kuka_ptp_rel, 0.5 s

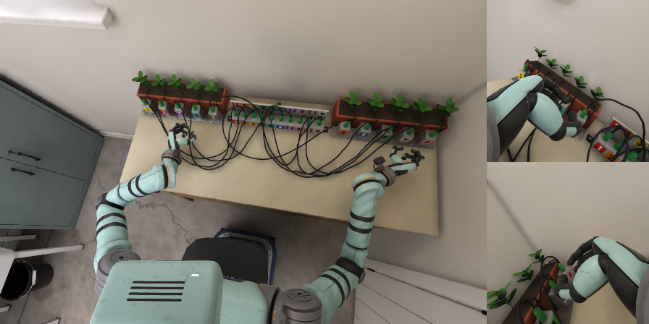R joints 24 37 14 105 137 78 -78, 580 -536 155, 95 -17 -26, -15 -99 6, 11, tips 14 23 90, 14 56 91, 5 36 62. L joints 42 49 -27 133 155 103 -77, 545 174 176, 72 -57 -39, -60 -80 5, 10, tips 14 -23 90, 15 -56 92, 5 -36 62. Torso joints 216. Base. Camera 250 -143 940, 25 15 -96, 17 -98 -10

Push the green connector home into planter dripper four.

R: PTP_REL {A1 5.98, A2 -2.97, A3 -5.93, A4 -13.37, A5 -10.04, A6 -10.25, A7 7.80}
R: GRIP(10.9)
L: PTP_REL {A1 0.00, A2 0.06, A3 -0.02, A4 0.19, A5 -0.10, A6 0.18, A7 -0.01}
L: GRIP(10.4)
